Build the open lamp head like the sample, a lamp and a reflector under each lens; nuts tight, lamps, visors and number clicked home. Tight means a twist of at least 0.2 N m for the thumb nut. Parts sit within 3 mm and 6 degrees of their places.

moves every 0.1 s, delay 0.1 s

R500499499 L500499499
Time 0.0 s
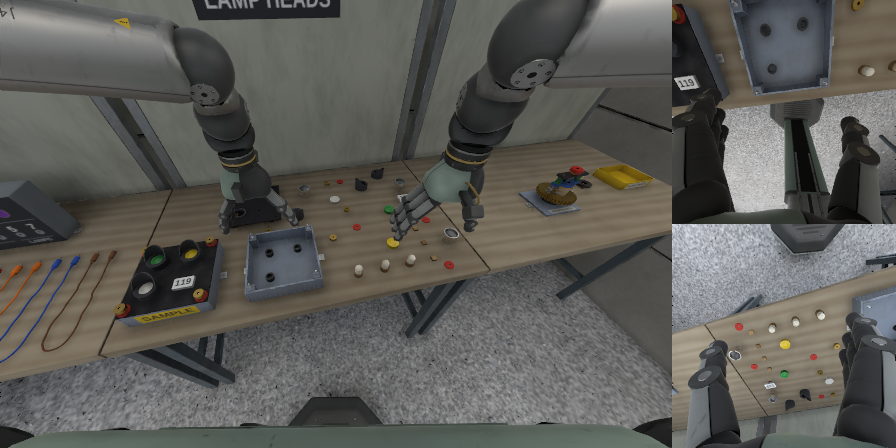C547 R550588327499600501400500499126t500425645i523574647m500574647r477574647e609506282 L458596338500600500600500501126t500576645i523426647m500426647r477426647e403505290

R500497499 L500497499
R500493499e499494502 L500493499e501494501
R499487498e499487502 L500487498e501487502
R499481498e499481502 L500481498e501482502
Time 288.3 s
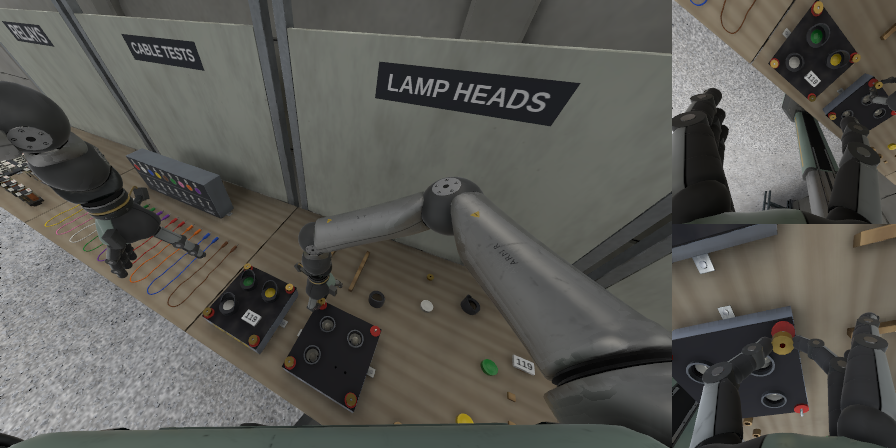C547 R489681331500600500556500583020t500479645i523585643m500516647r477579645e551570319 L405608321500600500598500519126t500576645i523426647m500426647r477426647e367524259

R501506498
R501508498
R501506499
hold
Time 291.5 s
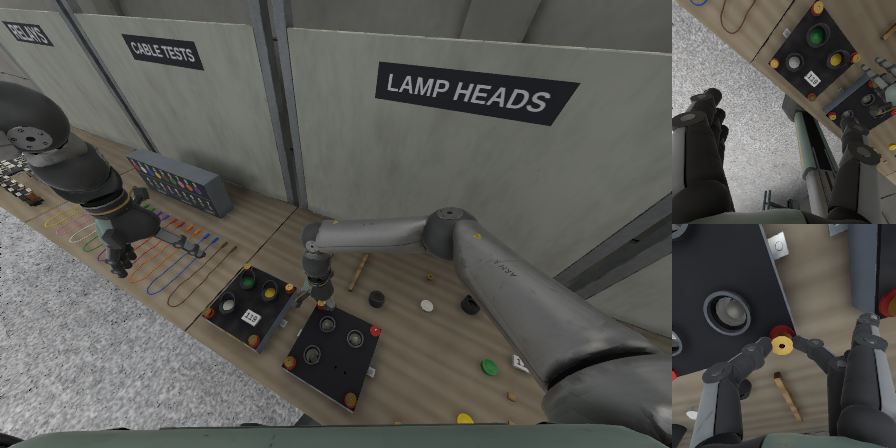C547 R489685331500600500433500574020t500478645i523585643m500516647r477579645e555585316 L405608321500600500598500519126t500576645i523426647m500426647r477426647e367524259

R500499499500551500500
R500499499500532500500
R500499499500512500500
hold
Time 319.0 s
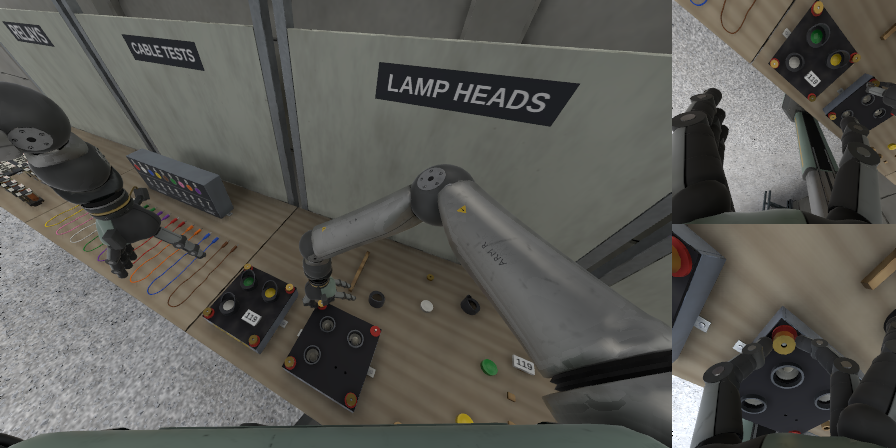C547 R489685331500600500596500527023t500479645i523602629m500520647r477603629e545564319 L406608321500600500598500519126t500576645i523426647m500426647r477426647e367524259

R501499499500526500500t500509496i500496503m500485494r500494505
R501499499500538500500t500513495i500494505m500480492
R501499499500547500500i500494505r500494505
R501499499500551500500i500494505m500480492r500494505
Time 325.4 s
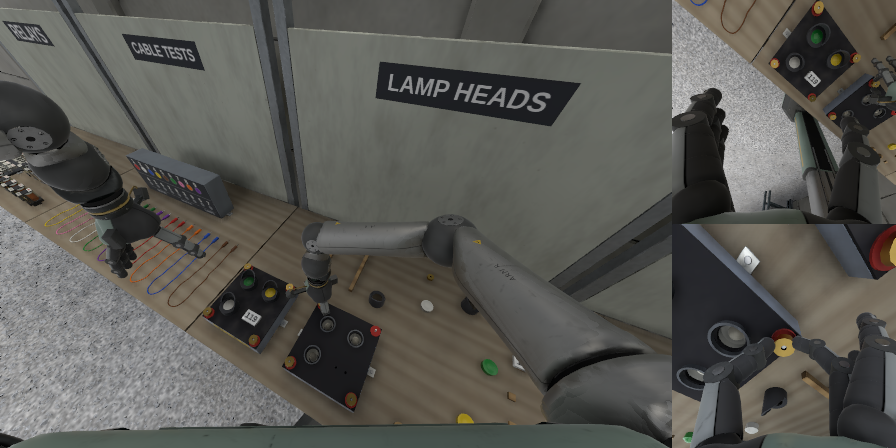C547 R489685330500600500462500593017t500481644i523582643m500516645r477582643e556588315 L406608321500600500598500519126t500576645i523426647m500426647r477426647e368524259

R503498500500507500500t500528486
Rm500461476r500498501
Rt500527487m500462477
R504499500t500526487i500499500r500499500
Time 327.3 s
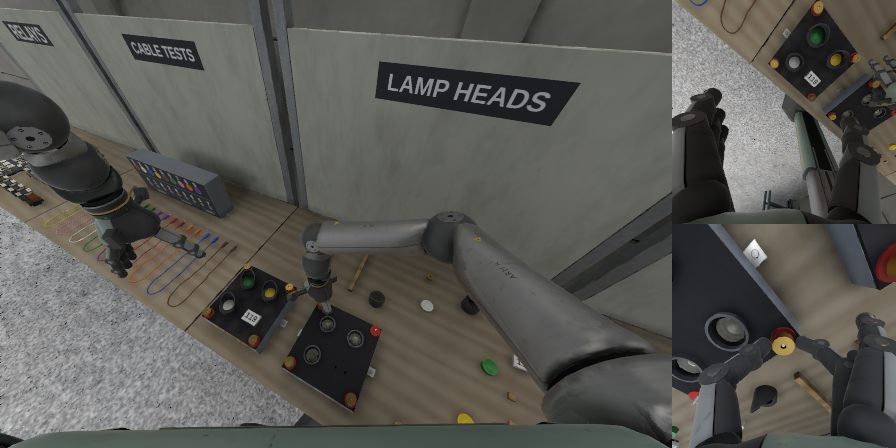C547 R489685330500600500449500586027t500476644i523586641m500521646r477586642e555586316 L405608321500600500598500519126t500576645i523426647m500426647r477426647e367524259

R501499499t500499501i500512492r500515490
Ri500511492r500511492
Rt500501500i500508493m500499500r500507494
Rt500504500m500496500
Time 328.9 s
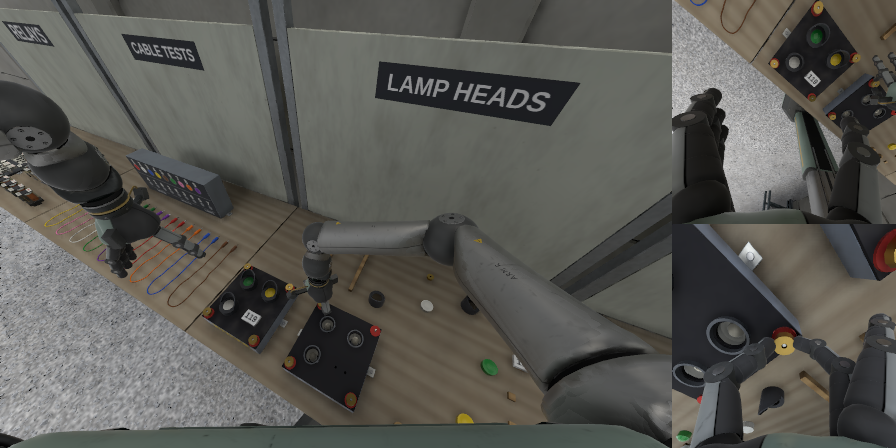C547 R489685330500600500458500591018t500481644i523590639m500517645r477590638e556587315 L405607321500600500598500519126t500576645i523426647m500426647r477426647e367524259

R501498499500504500500i500497502r500493504
R501498499500506500500i500497502r500493504
Ri500498501r500493504
R501498499500502500500r500493503
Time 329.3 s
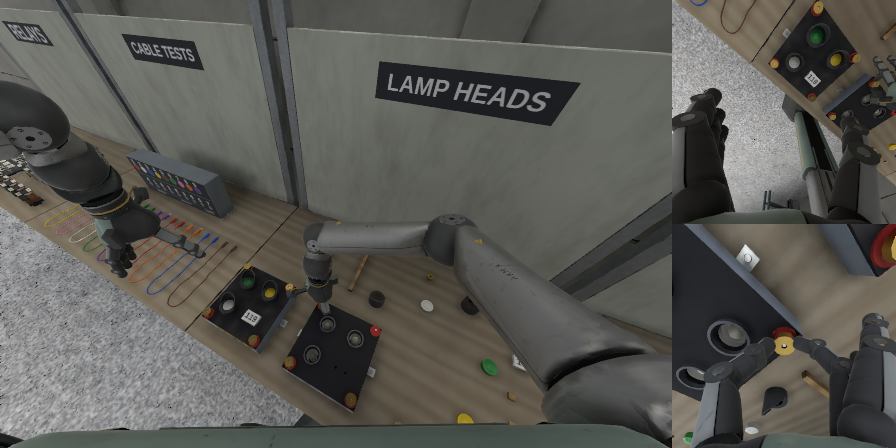C547 R489685330499600500463500593018t500481644i523586642m500517645r477582643e556588315 L405607321500600500598500519126t500576645i523426647m500426647r477426647e367524259

hold
Ri500498501
hold
Ri500497502
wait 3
R501497499500505500500i500501499
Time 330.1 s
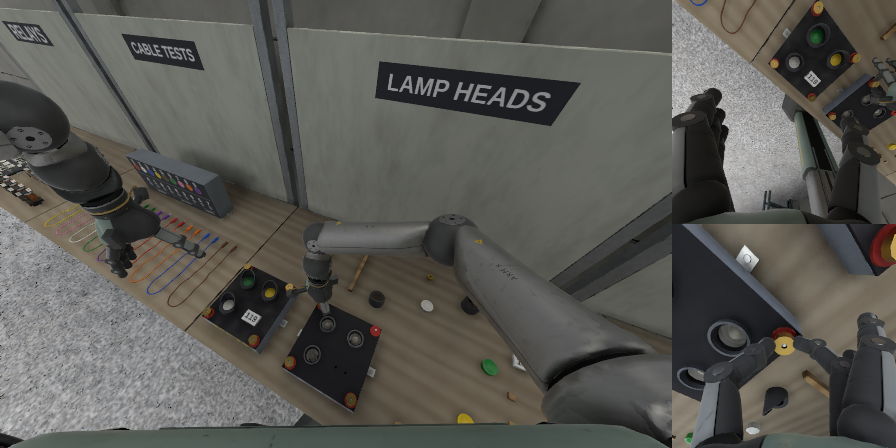C547 R489685330499600500463500593018t500481644i523584643m500517645r477577645e556588315 L405607321500600500598500519126t500576645i523426647m500426647r477426647e367524259

R501497499500508500500
R502498499500506500500
R504498500i500498501m500453466
hold
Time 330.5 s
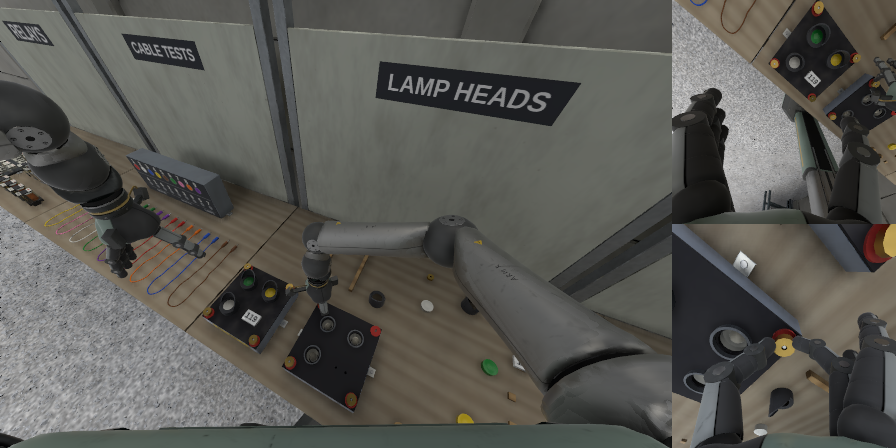C547 R489685330499600500470500595017t500482644i523584643m500516645r477577645e557588315 L406608321500600500598500519126t500576645i523426647m500426647r477426647e368524259

Rt500532482i500497501m500454468
Rt500525488m500463478
R504497500t500509497i500501500m500486495
Rt500499500i500502499m500499500
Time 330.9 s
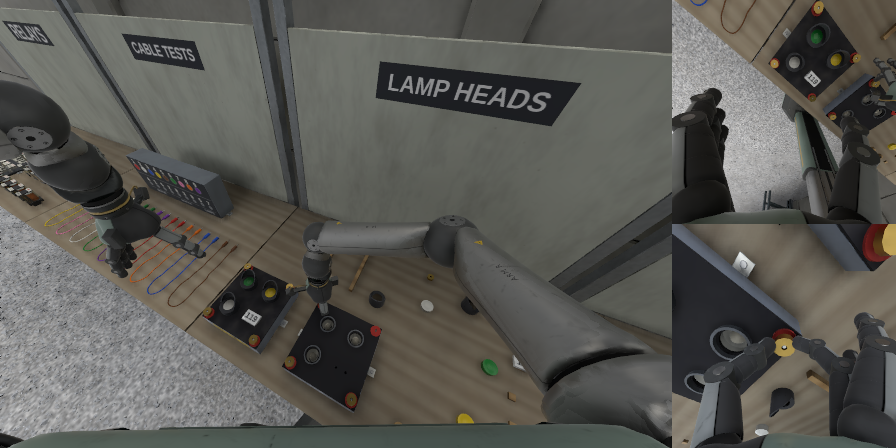C547 R489685330499600500470500595018t500481644i523581644m500517646r477577645e557588315 L406608321500600500598500519126t500576645i523426647m500426647r477426647e368524259

R503497500m500500499
Rm500500499
Rt500500499
R502499499t500498500i500502499m500502500r500502499
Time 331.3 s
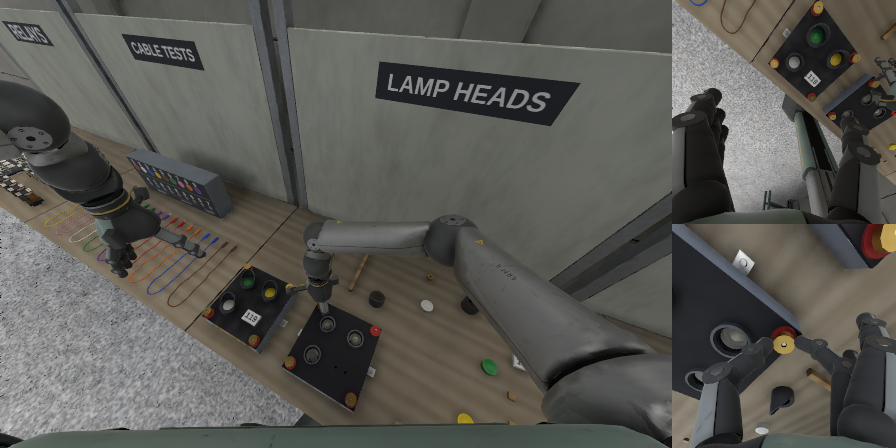C547 R489684330499600500470500595023t500479644i523583643m500519646r477577645e556588315 L406607321500600500598500519126t500576645i523426647m500426647r477426647e367524259

Rt500493500i500508496m500507500r500509496
R501498499t500487500i500513492m500513500r500516491
R501490499i500512492e498488504
R504483499500498500500t500493501i500506495m500507501r500513491e500478507
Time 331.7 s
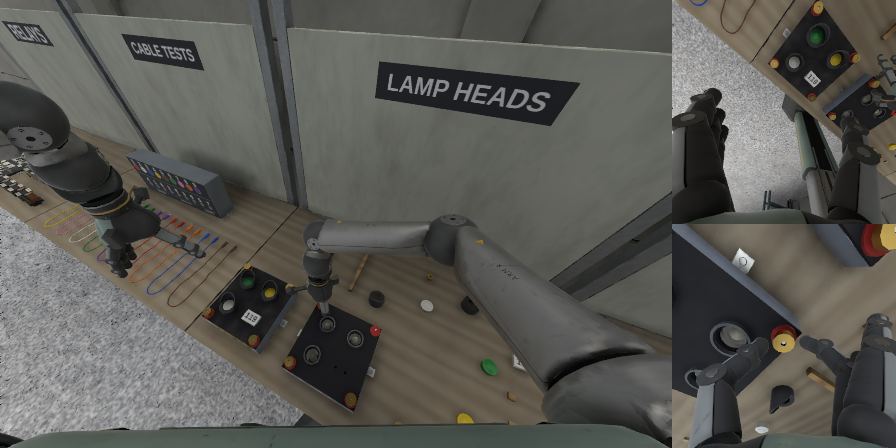C547 R489684330500600500470500595039t500471644i523593637m500528646r477588640e556588315 L405608321500600500598500519126t500576645i523426647m500426647r477426647e367524259

R517484503500487500500i500504497r500509494e511478507
R532490508500474500500i500504497r500507495
R543497511500465500500i500505496r500505496
R549502514500459500500r500504497
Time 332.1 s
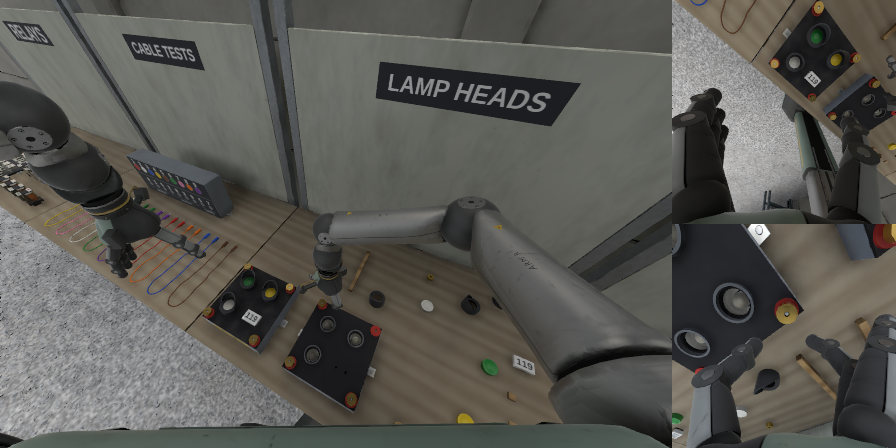C547 R498678333500600500446499584048t500466645i523597634m500532647r477599632e563579318 L406608321500600500598500519126t500576645i523426647m500426647r477426647e368524259

R550504514499457500500i500504496
R550504514499457500500i500504496
R551504515500456500500
R550504514500456500500
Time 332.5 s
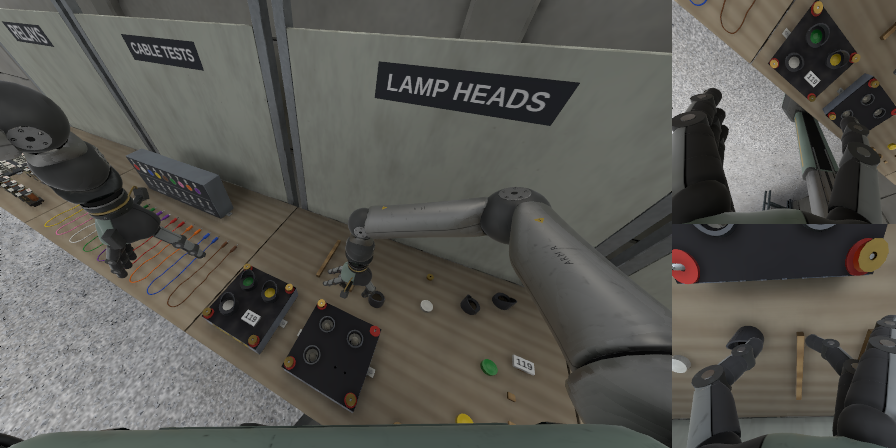C547 R520680340500600500406500534048t500466645i523599633m500532647r477603629e578574317 L405608321500600500598500519126t500576645i523426647m500426647r477426647e367524259

R550503514500456500500
R551504514500457500500
R551504514500457500500e520485494
R551504515500456500500
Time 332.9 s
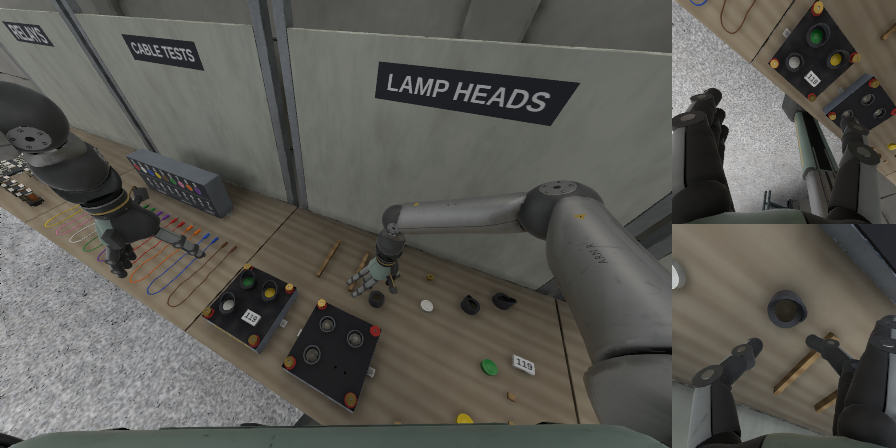C547 R541682346500600500404500471048t500466645i523599633m500532647r477603629e591568314 L405608321500600500598500519126t500576645i523426647m500426647r477426647e367524259

R550504516500456501500e518493493
R550504514500456501500e521501490
R550503514500456500500e520507489
R550504515500457500500e516509490
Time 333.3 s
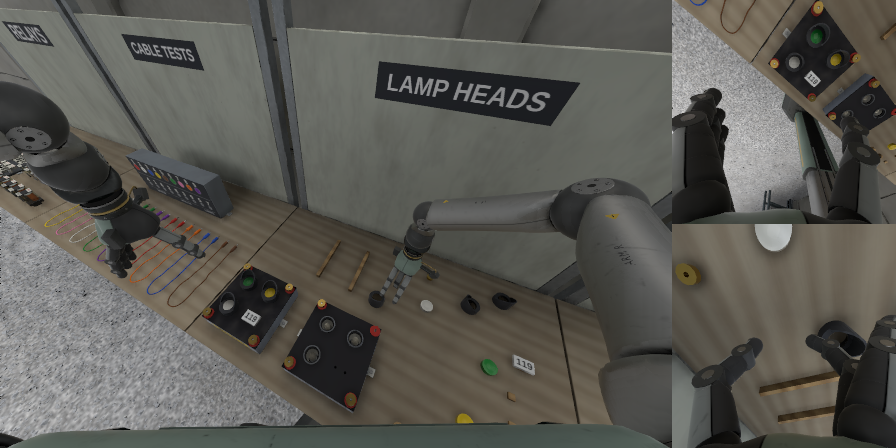C547 R563684354499600500443499418048t500466645i523599633m500532647r477603629e600564310 L405608321500600500598500519126t500576645i523426647m500426647r477426647e367525259

R550505514500457500500e512507492
R549504515501456500500e509506494
R544504513501461500500e506509496
R537506510500467500500e501510498
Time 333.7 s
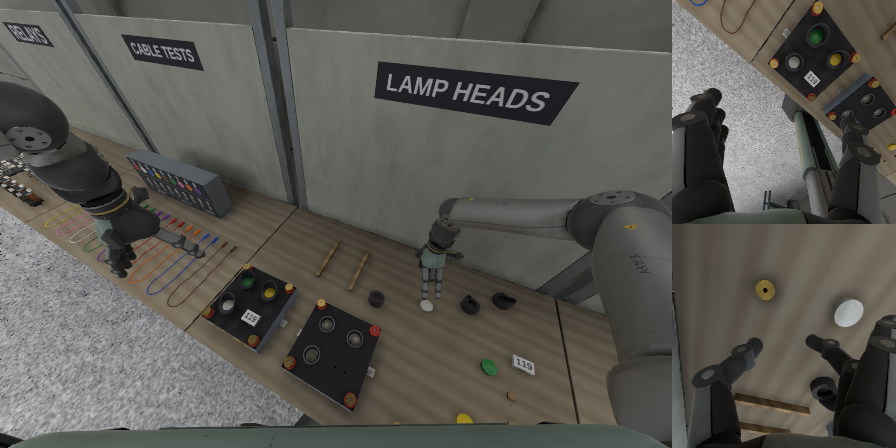C547 R584686360499600500504500400048t500466645i523599633m500532647r477603629e607567306 L405607321500600500598500519126t500576645i523426647m500426647r477426647e366524259

R522510506500479500500
R510514503501490500500
R502516500e494519501
R500515499
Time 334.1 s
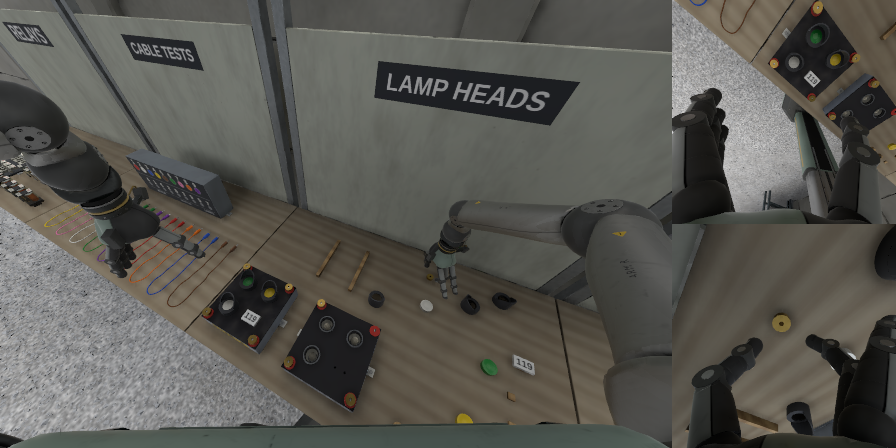C547 R593692363499600500530500404048t500466645i523599633m500532647r477603629e606573305 L405607321500600500598500519126t500576645i523426647m500426647r477426647e367524259

R501509498500500500500
hold
hold
hold
hold
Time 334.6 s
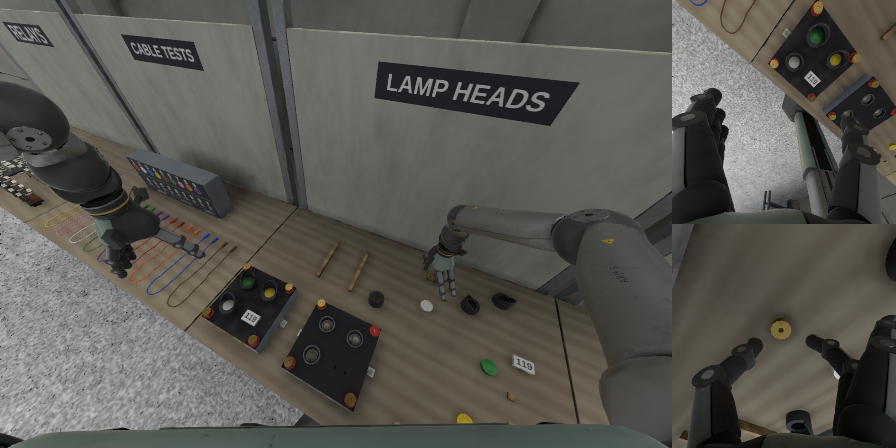C547 R593695363499600500530500405048t500466645i523599633m500532647r477603629e606576305 L405608321500600500598500519126t500576645i523426647m500426647r477426647e367524259

hold
R499500499
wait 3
R502500500t500504500m500496500
R505501502t500505500m500494500
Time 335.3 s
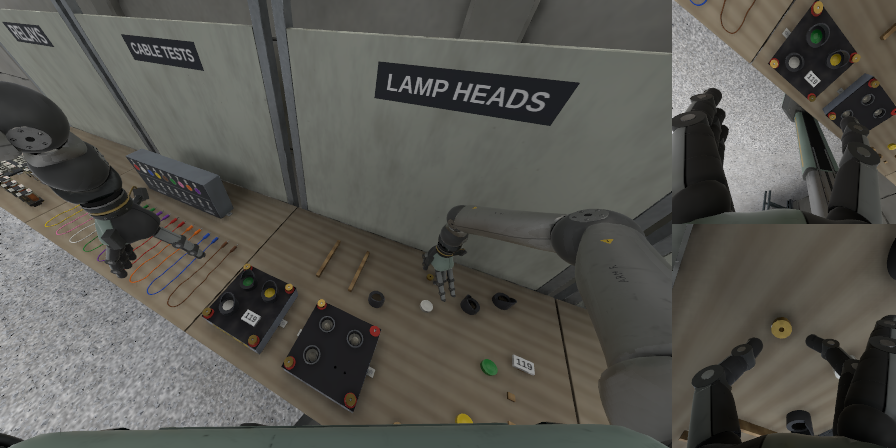C547 R593695363499600500530500404048t500466645i523599633m500532647r477603629e605576305 L405608321500600500598500519126t500576645i523426647m500426647r477426647e367524259

R505504502t500505500
R504507501t500503500m500498500
R502509500t500505499i500503497m500493498r500499501
R500509499t500502500i500504496m500498500r500499500
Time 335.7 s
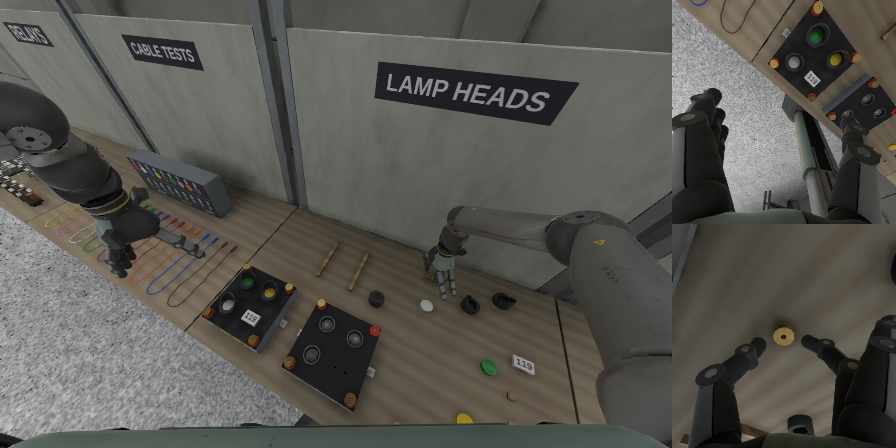C547 R595698364499600500530500404038t500471645i523599633m500527647r477603629e603578306 L405608321500600500598500519126t500576645i523426647m500426647r477426647e367524259

R500507499t500503499m500496499
R500504498t500507498i500502498m500490498r500498501
Rt500501500m500500501r500502498
Rm500502501r500502498
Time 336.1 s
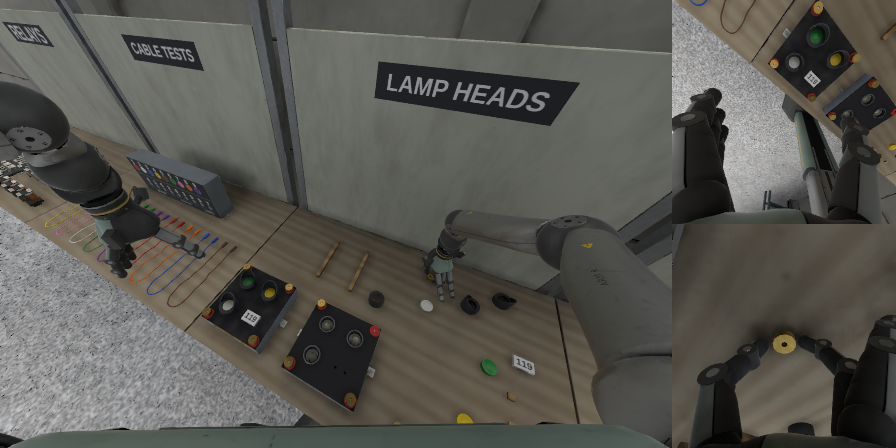C547 R595701364499600500530500405030t500474644i523598633m500522646r477598633e602580306 L405608321500600500598500519126t500576645i523426647m500426647r477426647e367524259

Ri500502498m500505501r500506495
Ri500503497
Rt500501500i500507494m500498500
Rt500505500m500495500
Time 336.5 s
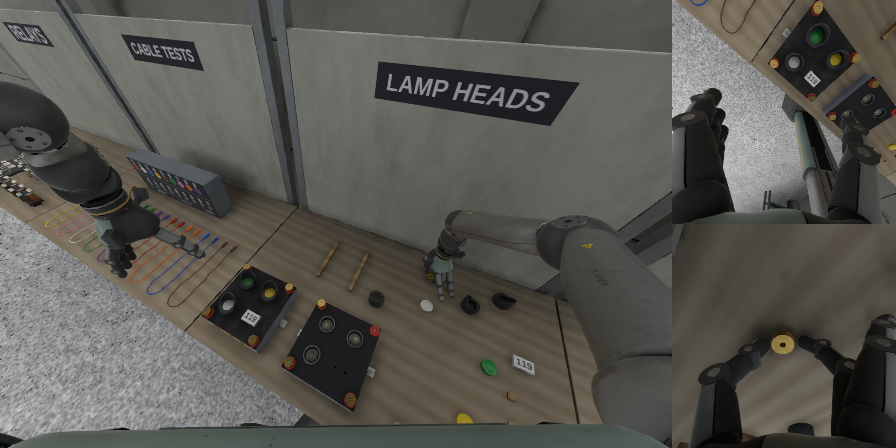C547 R595701364499600500530500404031t500475645i523595635m500524647r477601631e602580306 L405608321500600500598500519126t500576645i523426647m500426647r477426647e367524259

hold
Rm500495500
R500500499t500504500i500502498m500495500
Rt500501500m500499500
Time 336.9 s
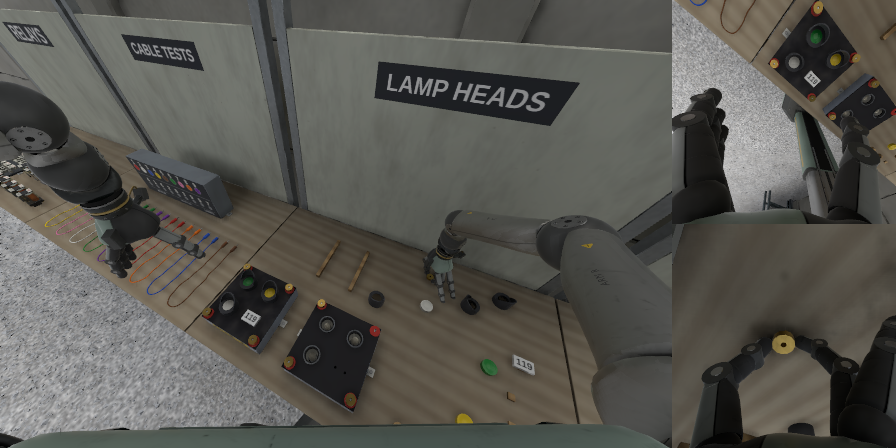C547 R595701364499600500530500404023t500478645i523601630m500519647r477603629e602580306 L405608321500600500598500519126t500576645i523426647m500426647r477426647e367524259

Rt500505498i500500499m500492497r500499501
Rt500509497i500497502m500485494r500495504
R501498499t500513495i500495504m500481492r500492507
R501493499i500494504
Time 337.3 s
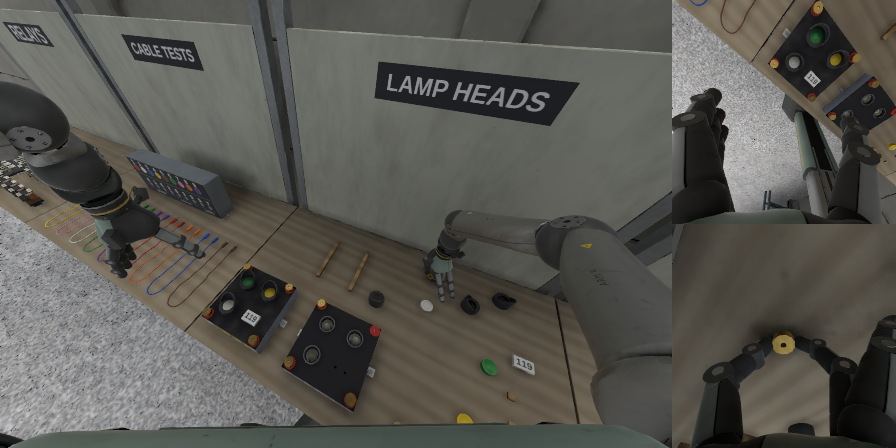C547 R595701364499600500530500404021t500479645i523598633m500518646r477601630e602580306 L405608321500600500598500519126t500576645i523426647m500426647r477426647e367524259

R499488497500498500500i500496503m500482493r500494505
R491485490500491500500i500497502r500493505
R482483481500482500500
R474484473500472500500
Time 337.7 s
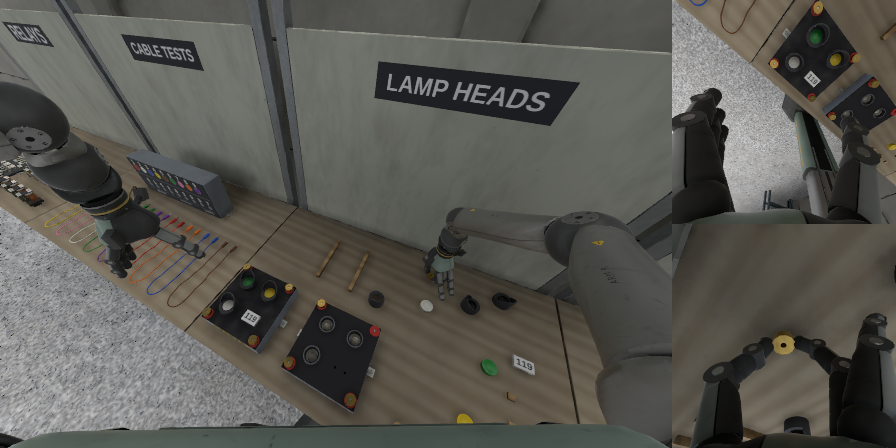C547 R593697363499600500535500406020t500480644i523589640m500517646r477593637e605576305 L405608320500600500598500519126t500576645i523426647m500426647r477426647e366524259

R467486467500464500500i500502499r500496502e512486494
R463486464500461501500r500496503e510490495
R463486465500461501500r500495503e508494495
R464487465500461500500e503495499
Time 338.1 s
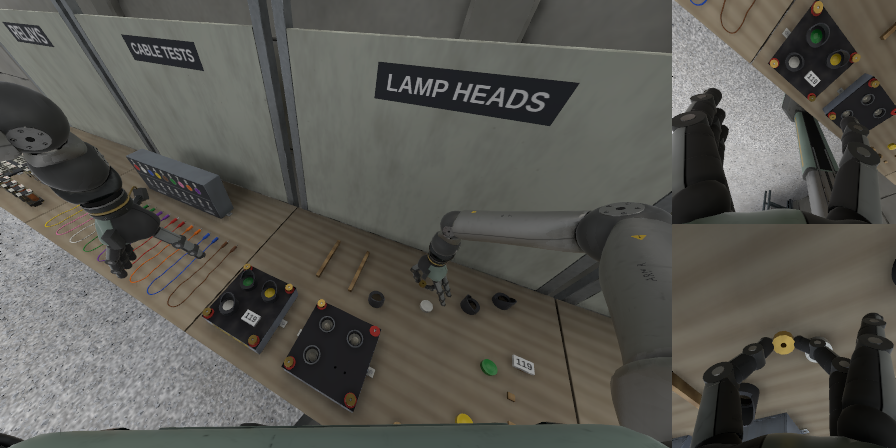C547 R579691350500600500576500435020t500480644i523588641m500517646r477588641e611569303 L405608321500600500598500519126t500576645i523426647m500426647r477426647e366524259

R463488464500461500500r500501499
R463487464499461501500e495496504
R463487464499461501500e494499504
R463487464500461500500
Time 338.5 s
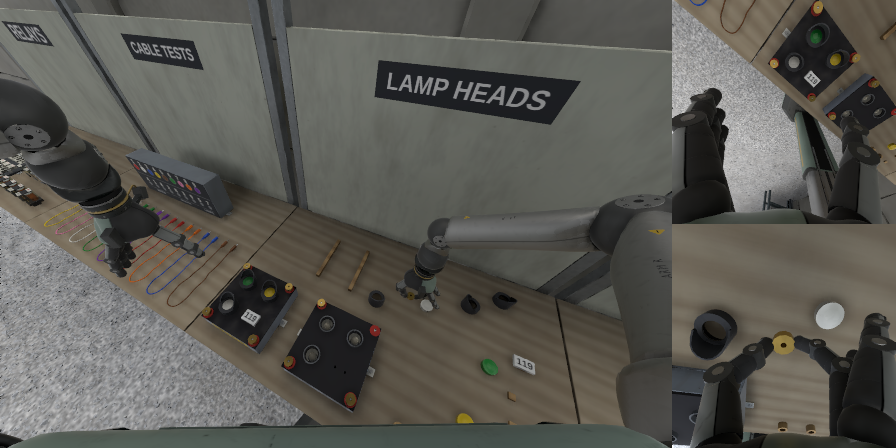C547 R561685333500600500600500495020t500480644i523589640m500517646r477583644e611567303 L405607321500600500598500519126t500576645i523426647m500426647r477426647e367524259

R464487464500461500500
R464487465500461500500
R464487466500461501500
R465487466499462501500
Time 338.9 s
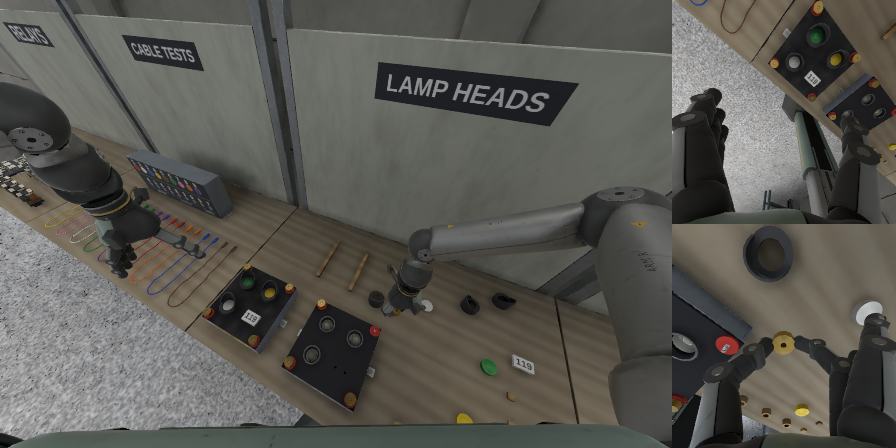C547 R547680320500600501589500545020t500480644i523589640m500517646r477584643e606565307 L405608321500600500598500519126t500576645i523426647m500426647r477426647e367524259

R469490469499467500500
R479500479500477500500
R490509489500489500500
R497509495500496500500
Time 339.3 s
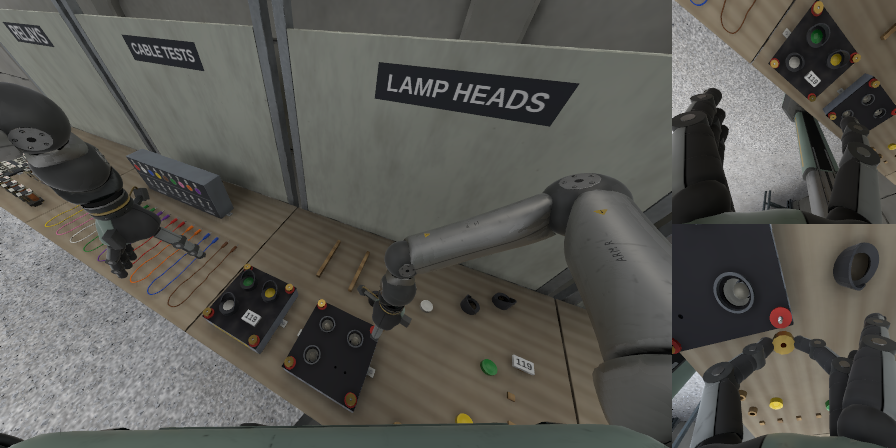C547 R534678308500600500557500582020t500480644i523589640m500517646r477584643e594565313 L405608321500600500598500519126t500576645i523426647m500426647r477426647e367524260

hold
hold
hold
R499501502
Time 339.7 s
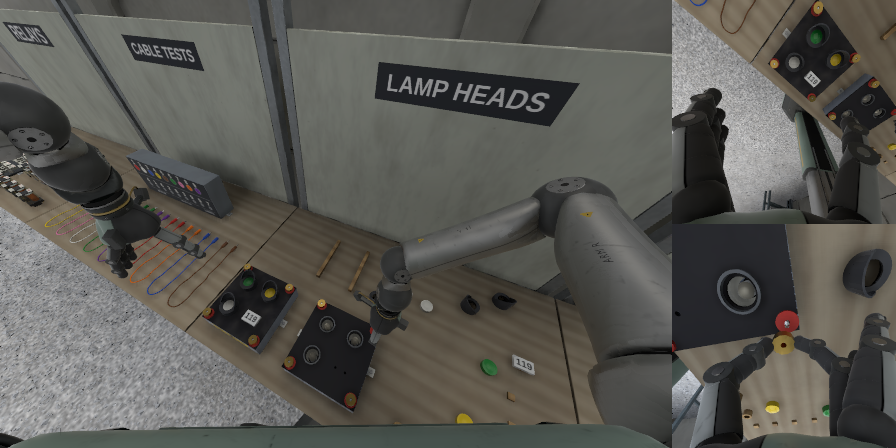C547 R533680307500600500555500583020t500480644i523589640m500517646r477584643e593566313 L405608321500600500598500519126t500576645i523426647m500426647r477426647e367524259

R498503505
R497503505
R498502504
R499501502
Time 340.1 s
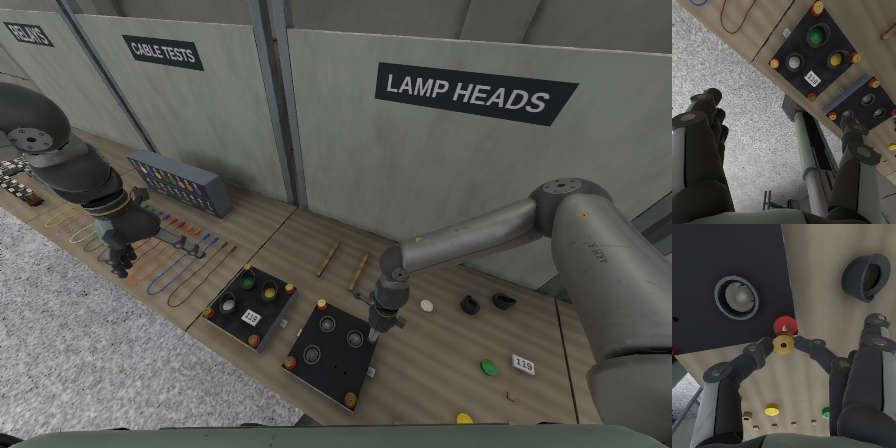C547 R532681309500600500555500583020t500480644i523589640m500517646r477584643e592567314 L405608321500600500598500519126t500576645i523426647m500426647r477426647e367524259

hold
hold
hold
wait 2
R502500500
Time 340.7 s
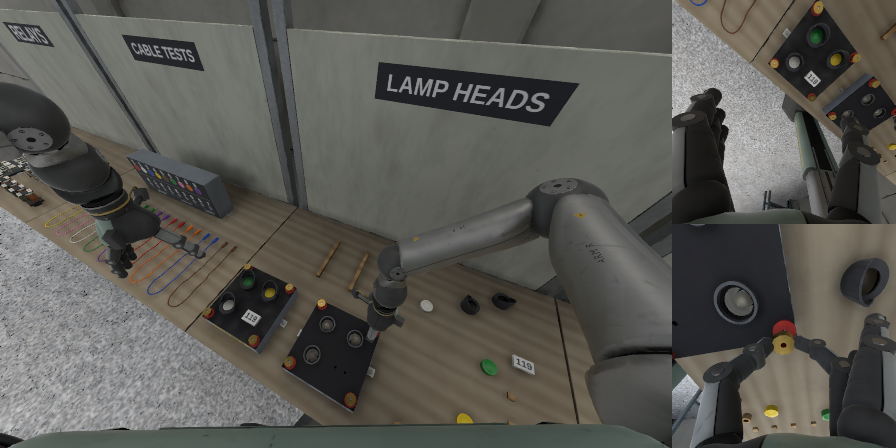C547 R531681310500600500555500583020t500480644i523589640m500517646r477584643e592567314 L405608321500600500598500519126t500576645i523426647m500426647r477426647e367524259

hold
hold
hold
R501500498
R501501498
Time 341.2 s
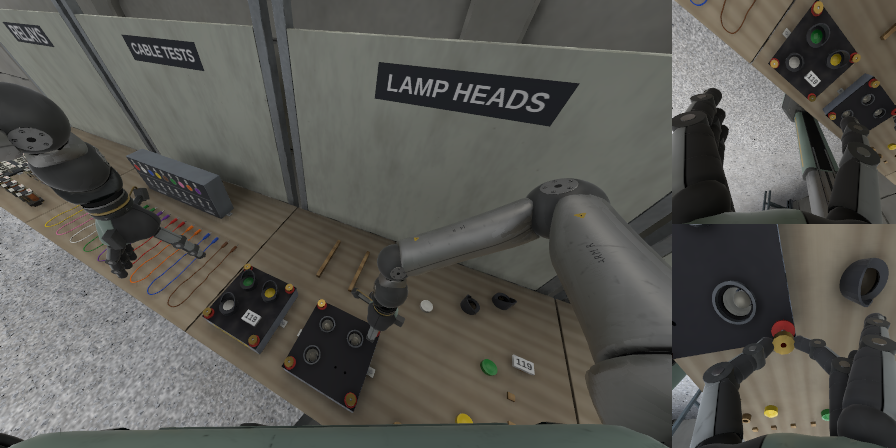C547 R532681310500600500555500583020t500480644i523589640m500517646r477584643e592567314 L405608321500600500598500519126t500576645i523426647m500426647r477426647e367524259

R501502498
R501504498
R501507499
R501509499e497504501
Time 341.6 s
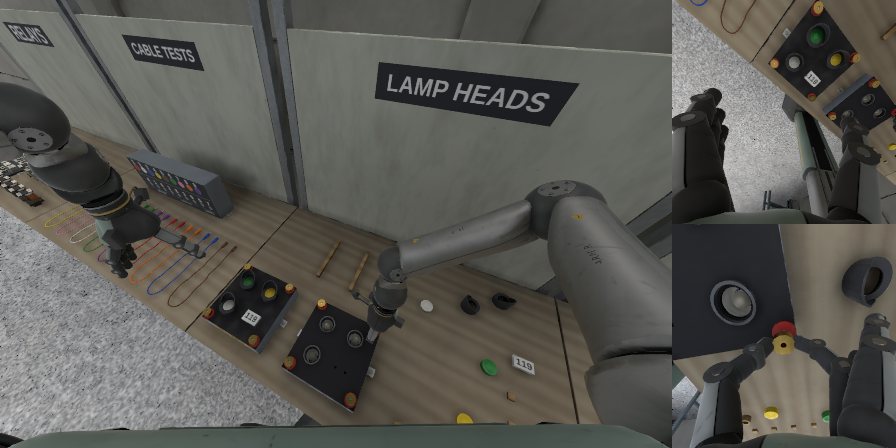C547 R532683310500600500555500583020t500480644i523589640m500517646r477584643e592568314 L405608321500600500598500519126t500576645i523426647m500426647r477426647e367524259

R500506498e497503501
Re498500501
hold
hold
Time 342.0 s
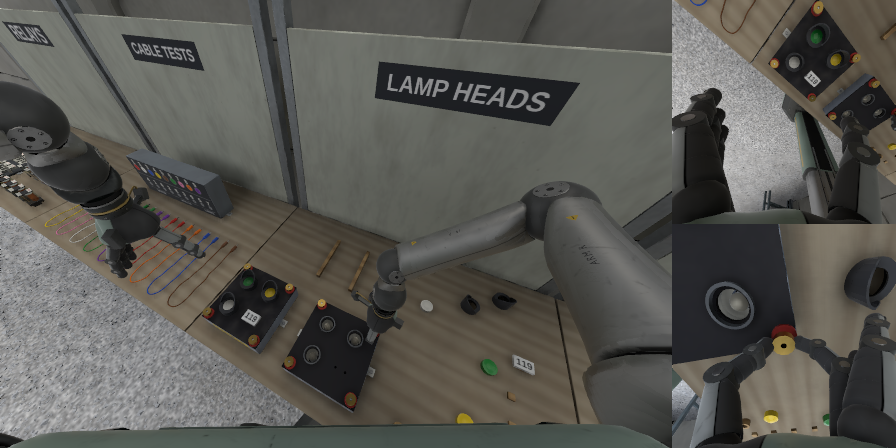C547 R532685310500600501555500583020t500480644i523589640m500517646r477584643e591568314 L405608321500600500598500519126t500576645i523426647m500426647r477426647e367524259

R501501499500507501500
R501501499500518501500
R501500499500534500500
R501500499500548500500
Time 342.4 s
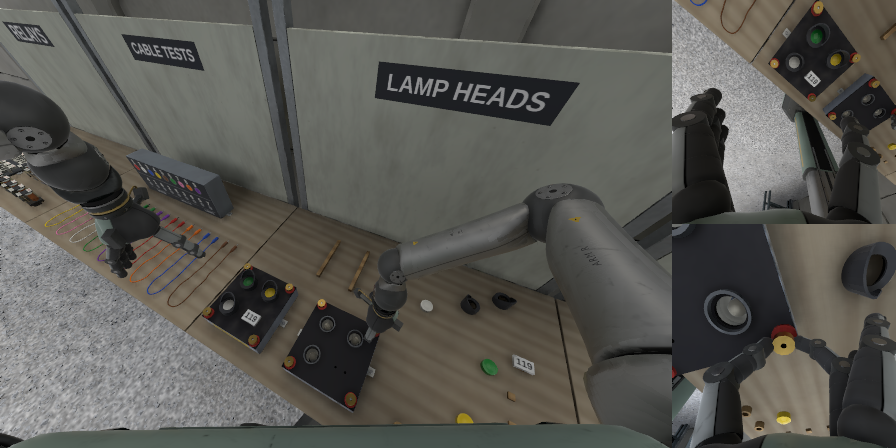C547 R532685310500600500576500565020t500480644i523589640m500517646r477584643e593570313 L405607321500600500598500519126t500576645i523426647m500426647r477426647e367524260

R500501499500554500500
R500501499500556500500
R501500499500555500500
R501500499500556500500e506511495
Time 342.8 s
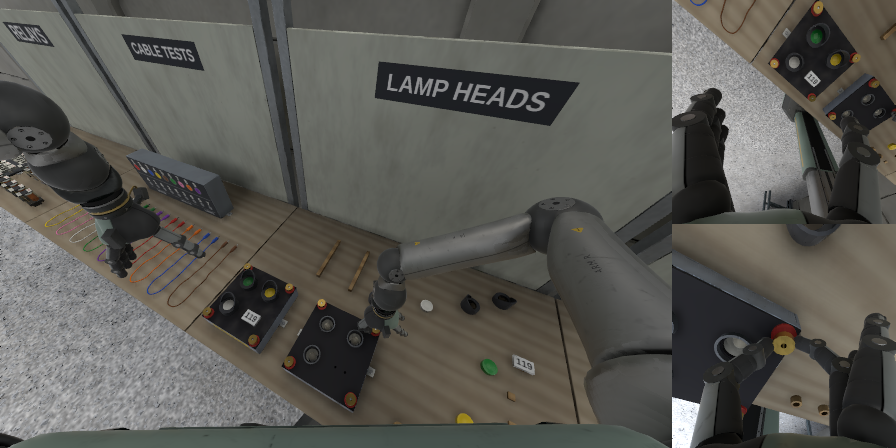C547 R532685310500600500599500490020t500480644i523589640m500517646r477584643e595576311 L405607321500600500598500519126t500576645i523426647m500426647r477426647e367524260

R500501499500556500500
R500500499500556500500
R501500499500557500500
R501500499500556500500e503509496
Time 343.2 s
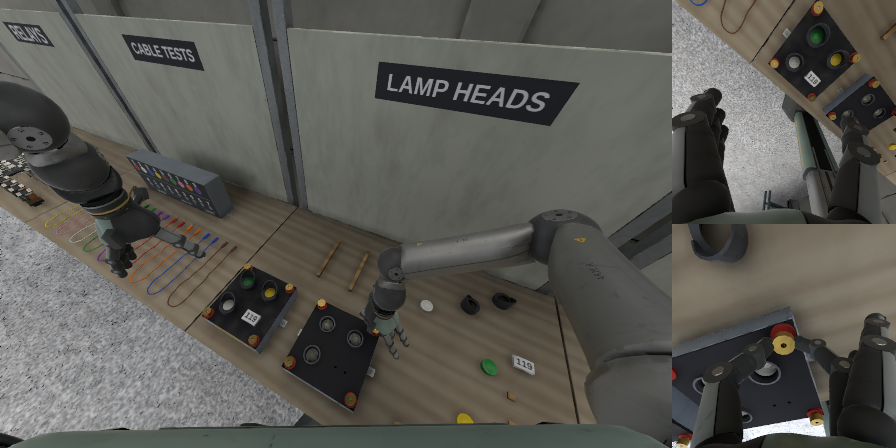C547 R531685310500600500559500419020t500480644i523589640m500517646r477584643e598581309 L405608321500600500598500519126t500576645i523426647m500426647r477426647e367524259

R501500499500555500500
R501500499500555500500
R501500499500555500500
R501500499500556500500e502509495
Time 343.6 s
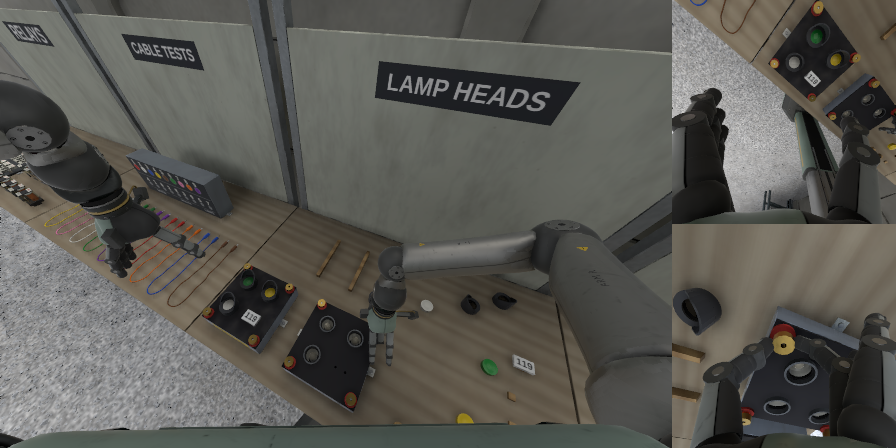C547 R532684310500600500490500400020t500480644i523589640m500517646r477584643e599584307 L405607321500600500598500519126t500576645i523426647m500426647r477426647e367524259

R501500499500556500500e498498501
R501500499500556500500
R501500499500555500500e501504498
R501500499500555500500e498497502
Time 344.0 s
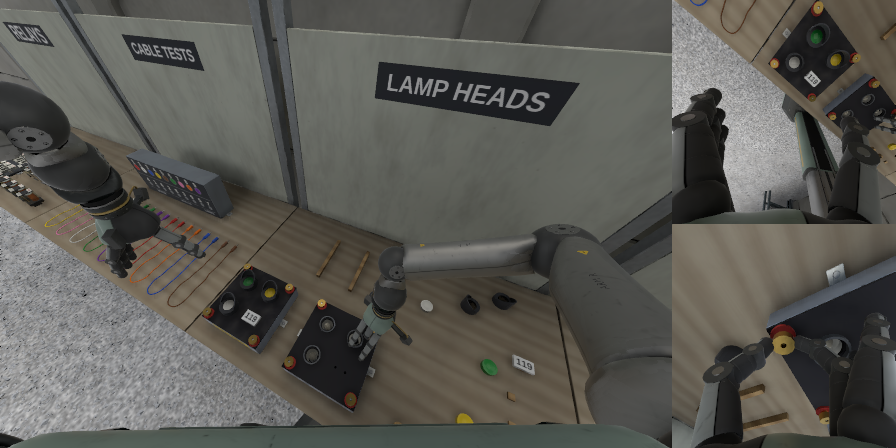C547 R532685310499600500414499449020t500480644i523589640m500517646r477584643e600586306 L405608321500600500598500519126t500576645i523426647m500426647r477426647e367524259

R501500499500556500500
R501500498500555500500e499505498
R501500498500556500500e498499501
R500500498500556500500e497498502
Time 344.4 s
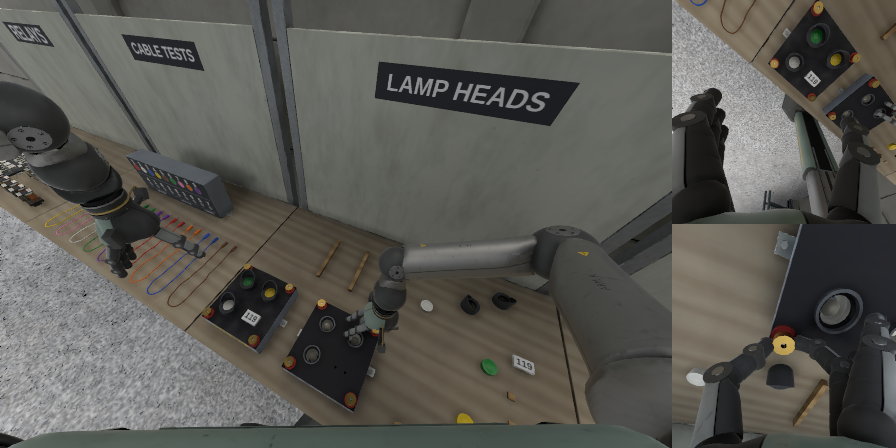C547 R532685310499600500402499519020t500480644i523589640m500517646r477584643e600586306 L405608321500600500598500519126t500576645i523426647m500426647r477426647e367524259

R500500499499555500500
R501500498499555500500e499499501
R500500498500556500500e498497502
R500500498500552500500
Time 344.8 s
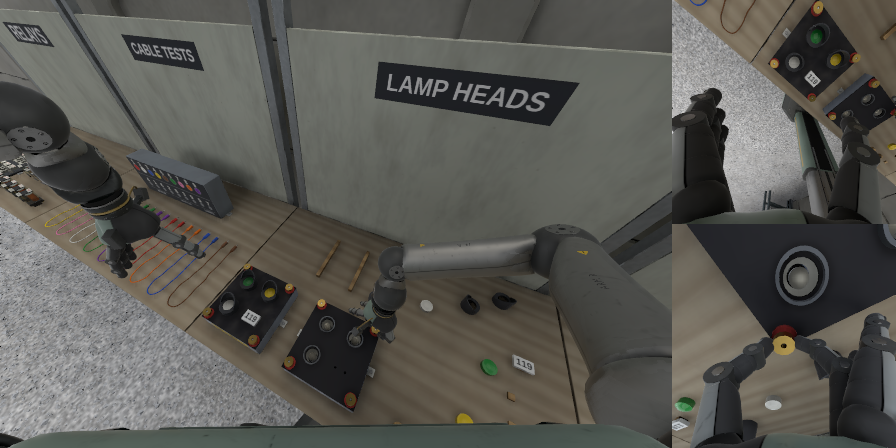C547 R532685310500600500458500591020t500480644i523589640m500517646r477584643e599585306 L405608321500600500598500519126t500576645i523426647m500426647r477426647e367524259

R500500498500531500500
R500500499500511500500
hold
hold
